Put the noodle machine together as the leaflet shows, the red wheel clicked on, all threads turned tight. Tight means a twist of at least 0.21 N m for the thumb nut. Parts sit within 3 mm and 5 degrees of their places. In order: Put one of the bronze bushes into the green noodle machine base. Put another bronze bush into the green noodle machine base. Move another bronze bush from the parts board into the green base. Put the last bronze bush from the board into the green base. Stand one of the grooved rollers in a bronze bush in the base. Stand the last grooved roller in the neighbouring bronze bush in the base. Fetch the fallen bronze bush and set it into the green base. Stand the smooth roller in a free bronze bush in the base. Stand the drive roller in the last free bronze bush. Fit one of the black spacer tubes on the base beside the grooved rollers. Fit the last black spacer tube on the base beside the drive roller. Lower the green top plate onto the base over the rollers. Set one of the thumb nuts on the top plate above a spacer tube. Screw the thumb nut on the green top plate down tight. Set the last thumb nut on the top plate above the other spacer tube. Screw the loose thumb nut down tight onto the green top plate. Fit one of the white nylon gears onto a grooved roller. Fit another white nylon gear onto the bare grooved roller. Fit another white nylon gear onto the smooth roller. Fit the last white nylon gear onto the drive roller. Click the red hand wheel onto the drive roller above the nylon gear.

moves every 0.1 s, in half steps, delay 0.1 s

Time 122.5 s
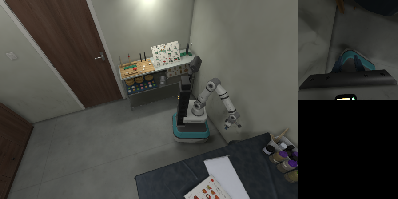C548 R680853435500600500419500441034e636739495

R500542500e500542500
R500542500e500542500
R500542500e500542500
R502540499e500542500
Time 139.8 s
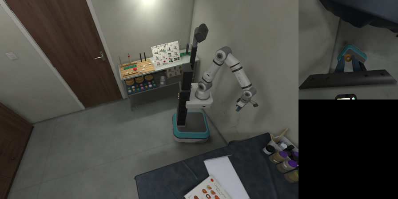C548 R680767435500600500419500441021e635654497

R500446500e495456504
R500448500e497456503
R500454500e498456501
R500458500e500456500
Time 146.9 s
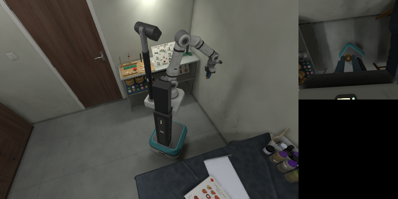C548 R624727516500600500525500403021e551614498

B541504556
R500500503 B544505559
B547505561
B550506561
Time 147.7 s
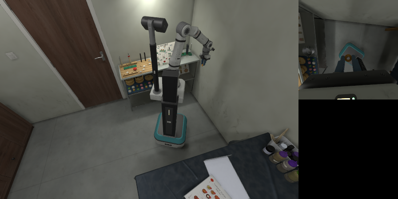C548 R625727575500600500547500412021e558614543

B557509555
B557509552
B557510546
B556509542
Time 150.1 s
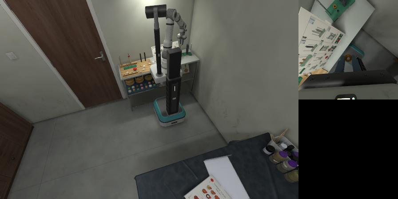C548 R587730696500600503584502445021e545615634

R534576570528476494500
R537586579531472491500
R537588585533470491500
R534576573529476492500
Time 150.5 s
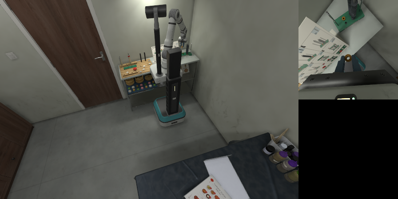C548 R594746711502597523592507462021e557622648

R529562558525480490500
R524552552523482490500
R524550550521484490500
R524550550519486490500
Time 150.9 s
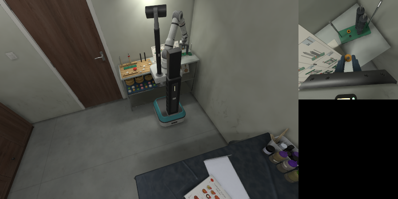C548 R600759724504592540597506477021e566630659

R524548548517486491500
R522550550517484491500
R523568562519486490500
R524584572517488491500
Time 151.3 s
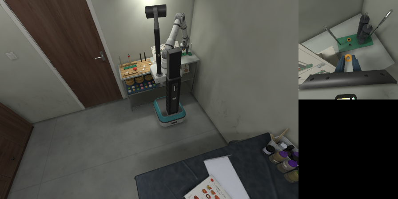C548 R605771734504586551599502489021e575641670

R518588571511492493500
R511580561
R504562546
R501542534
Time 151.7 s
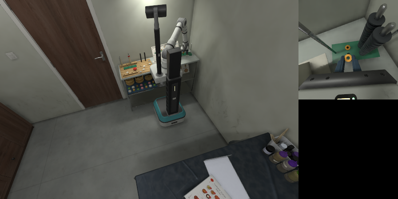C548 R608789747505582556600499493021e581658682

R501520518
hold
hold
hold
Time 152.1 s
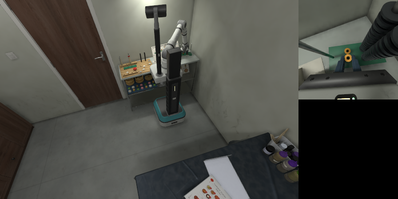C548 R608793751505582557600499493021e581660684

hold
R500500500
R500504500
R500508498
R500510498
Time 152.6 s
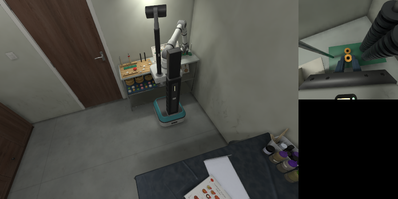C548 R608794751505582557600499493021e581661684

R500508498
hold
R502502500
R502504500
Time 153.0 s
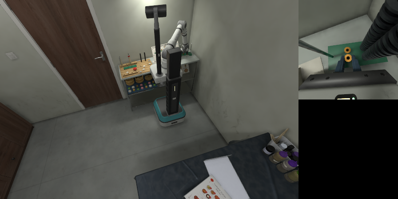C548 R608795750505582557600499493021e582662685

R500506500
R500508500
R500510500
R500500500
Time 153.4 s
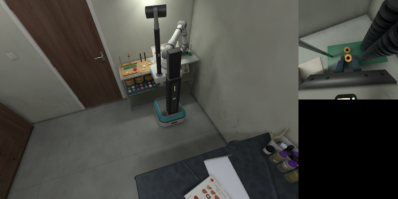C548 R608795750505582557600499493021e582663685

hold
hold
hold
hold
hold
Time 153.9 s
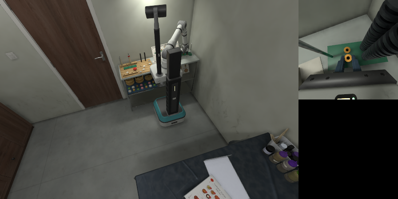C548 R608795750505582557600499493021e582662685

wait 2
R500500498
hold
R500502498
R500504500
R500504500
R500506500
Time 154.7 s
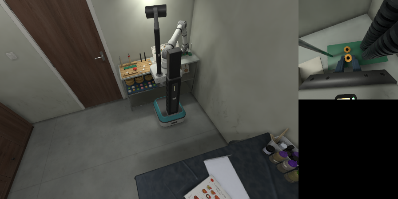C548 R608796750505582557600499493021e582663685

R500506500
R500508500
hold
R500502500
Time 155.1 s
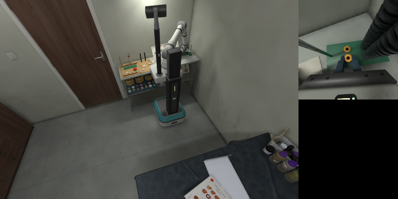C548 R608798750505582557600499493021e582664685

hold
hold
R500500500500500500513
hold
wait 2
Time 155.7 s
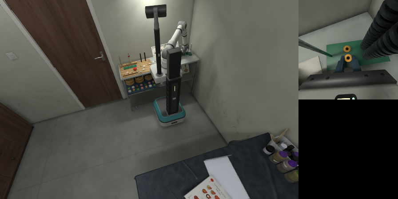C548 R608798750505582557600499493026e583664686

hold
hold
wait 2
R500472500
R500440500
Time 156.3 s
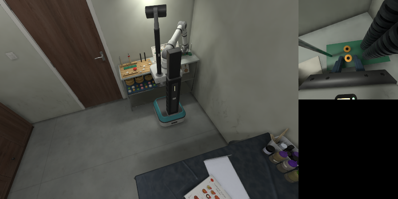C548 R608798750505582557600499493034e582663685

R500406498
R500386498
R500370500
R498364498
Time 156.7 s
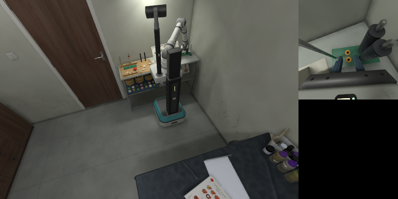C548 R608777750505582557600499493034e575646675

R496362498
R490364497
R475370494498500502500
R457378489496498502500
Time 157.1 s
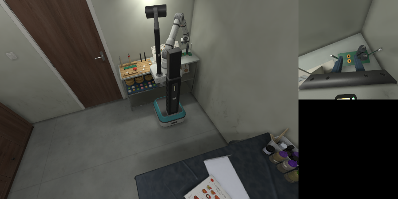C548 R607748750505582557600499493034e564631661

R431402486494498504500
R406432482492496505500
R382464479493496507500
R370486476491496507508
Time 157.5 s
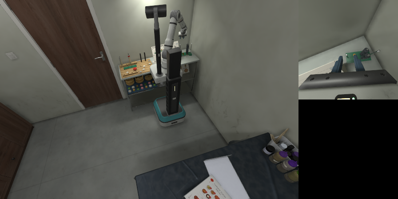C548 R591729747502584554600501495034e551621650

R364498475491496509500
R364500475491494509500
R361498473491494509500
R361498473491494507500
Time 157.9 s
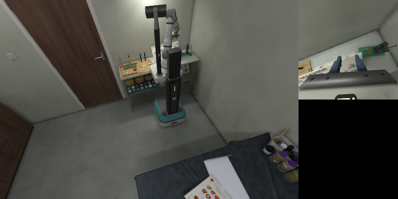C548 R558728741495588547600507499042e540617644

R361498473491494507500
R362500475491496507500
R362498475491496507500
R362498475489494507500
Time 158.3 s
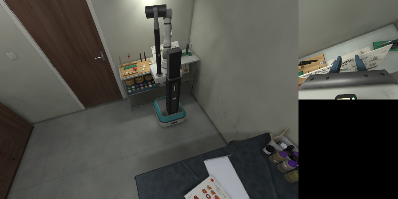C548 R529728735490591541599510501042e532615638

R361500473489494507500
R364500475490496505500
R362502475490496505500
R362502475490496505500
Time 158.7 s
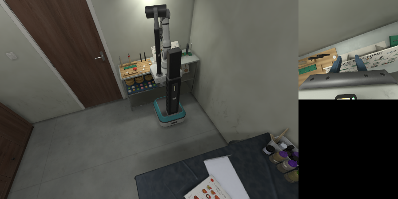C548 R504727730487593535599513503042e525615638

R362504475492496503500
R362506475492496501500
R362508475492496501500
R362510477494496500500
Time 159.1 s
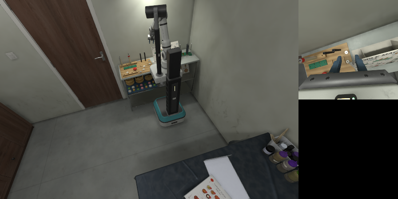C548 R475728725486595529599514505042e516617641

R364516477494496500500
R364520477494496498500
R364522477
R364524477496498498500
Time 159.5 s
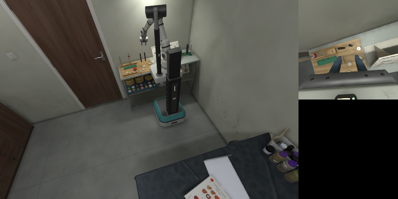C548 R447731720486596525599512507042e502622647

R364522477498498496500
R364522477498496496500
R364524477500496496500
R366522477500498496500
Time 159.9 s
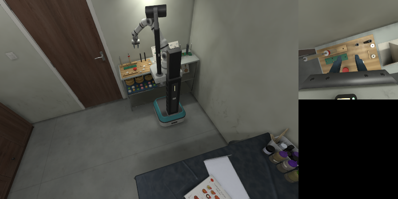C548 R418736715489597523599509509042e484632651

R366522477500498496500
R368522479502498496500
R368522479502498496500
R368522477502498496500
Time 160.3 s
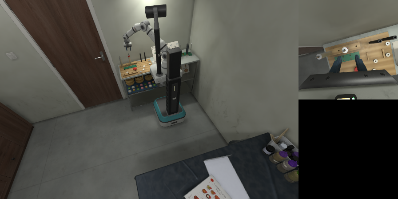C548 R390741710493597524599505510042e465647652

R370524478502498496500
R378526482504498496500
R405532486504498498500
R433540489502498498500
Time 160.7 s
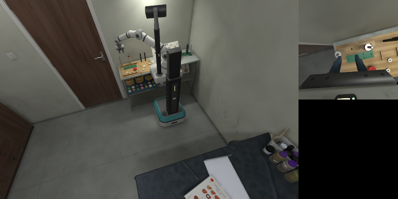C548 R364747705497597525599500511042e447672652

R465544495
R486546499
R498528502
hold
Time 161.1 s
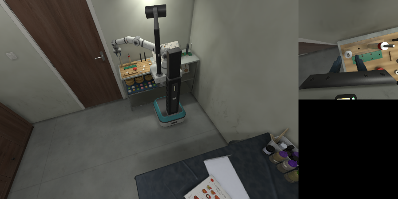C548 R357756704498597525599499512042e443683652

hold
R500498500
R500502500
R500518504
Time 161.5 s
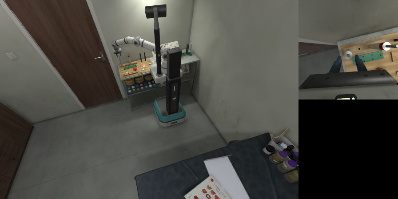C548 R358756704497597525599500512042e443682652

R499538508
R499548510
R499546510
R499532508
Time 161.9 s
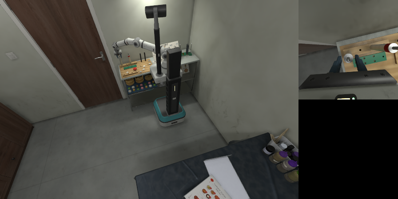C548 R357765706497597525599500512042e442688654

R498518504
R500506502
hold
hold
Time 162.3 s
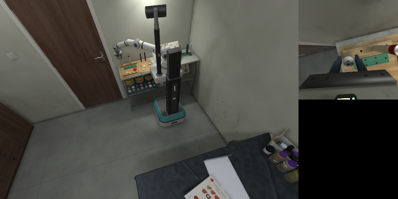C548 R357768707497597525599500512042e442690654

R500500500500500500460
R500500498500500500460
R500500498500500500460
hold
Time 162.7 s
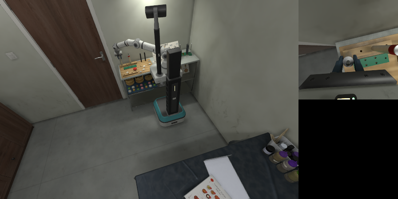C548 R357768707497597525599500512029e442690654

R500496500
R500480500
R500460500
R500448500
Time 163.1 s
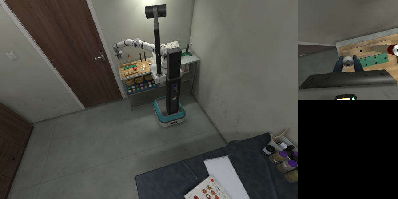C548 R357763707497597525599500512029e442688654

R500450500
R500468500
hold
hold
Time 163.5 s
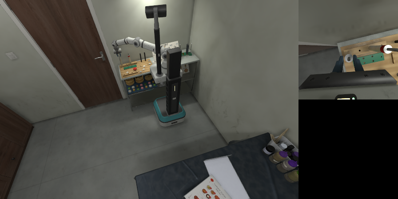C548 R357757707497597525599500512027e443686654

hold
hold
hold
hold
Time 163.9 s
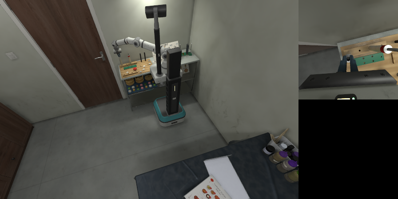C548 R357758707497597525599500512009e443686654

R500500500500500500533
hold
hold
hold
hold
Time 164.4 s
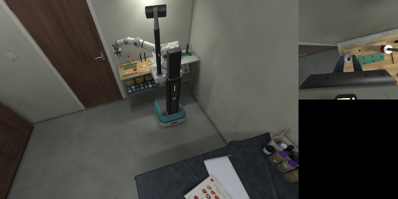C548 R357758707497597525599500512039e443686654

hold
hold
R500512500
R500528498
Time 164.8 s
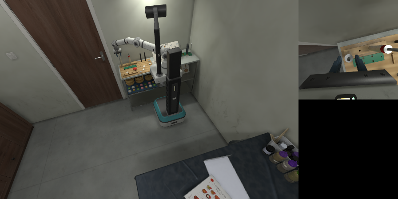C548 R357759707497597525599500512042e443686654

R500540498
R500540498
R500532500
R500520500
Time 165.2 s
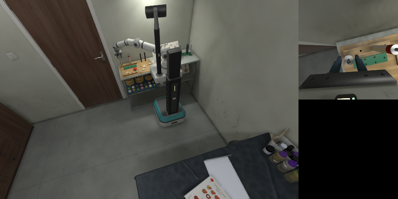C548 R357767707497597525599500512042e442689654

R500510500
hold
hold
R500498500500500500460
R500498500500500500460
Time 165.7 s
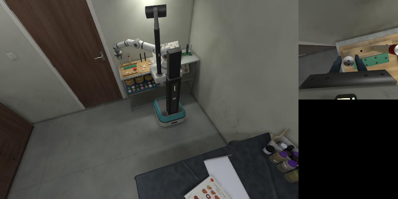C548 R357768707497597525599500512042e442690654

R500500500500500500460
R500500500500500500465
hold
hold
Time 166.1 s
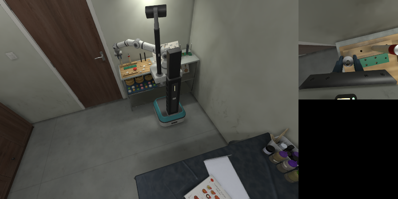C548 R357768707497597525599500512029e442690654

R500498500
R500488500
R500476500
R500464498
R502462498
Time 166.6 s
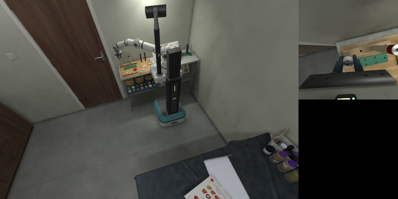C548 R357764707497597525599500512029e442688654

R502464498
R500466500
R500478500
R500490500
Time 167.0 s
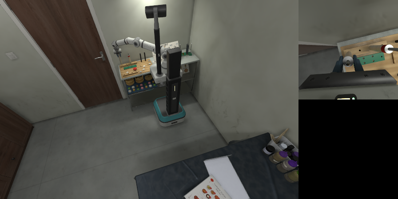C548 R357758707497597525599500512029e443686654

hold
hold
R508472501
R518444503
R533410505
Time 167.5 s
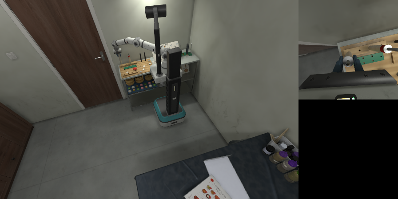C548 R358752707497597525599500512029e444681654

R547394506498500500500
R555380510
R561378511498502500500
R565378513
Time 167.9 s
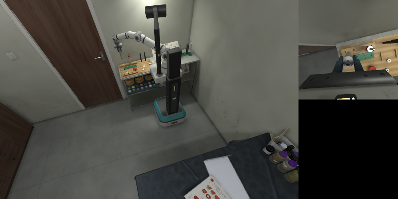C548 R369729709497597524599500511029e454661653

R571386512498502500500
R590410517
R608438521498500500500
R625464526496502500500
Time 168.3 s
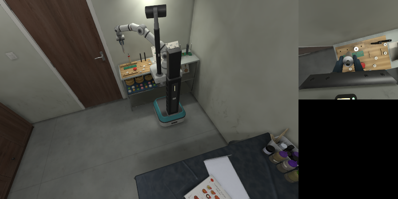C548 R387710713496597523599501511029e469643651

R630480526
R632490525496502500500
R634490525
R634488525498502498500
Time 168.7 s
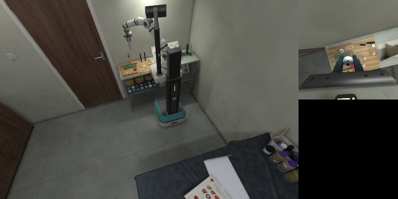C548 R412708718496598521600502510029e488628649

R632488525498502498500
R630488526
R633488527498502500500
R634488525
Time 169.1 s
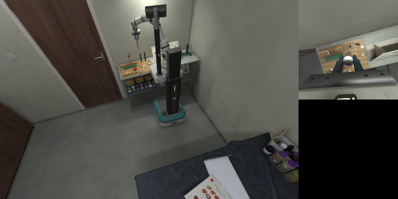C548 R440706723496598520600502509029e504621645

R632488525498502500500
R630488526
R631488528
R633488527500502498500
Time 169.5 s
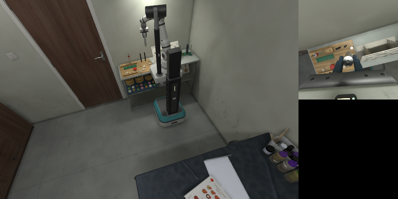C548 R468704729496598519600503508029e517617640

R633488527
R633488527
R633488529500502500500
R633488527
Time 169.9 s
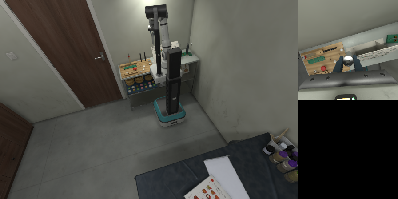C548 R496702735496598519600503507029e525615638

R633488527502502498500
R631488530
R631488530502502498500
R633488531502504498500
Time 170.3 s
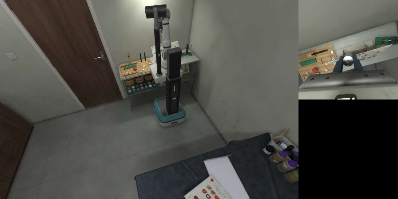C548 R524700740496598520600503506029e531615640

R633488531
R633490529504502498500
R633492531
R633494531504502500500
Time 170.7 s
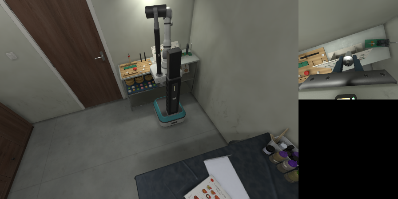C548 R552698746498598522600502504029e538617646

R635496531
R633500529504502498500
R631508530504502498500
R623532528
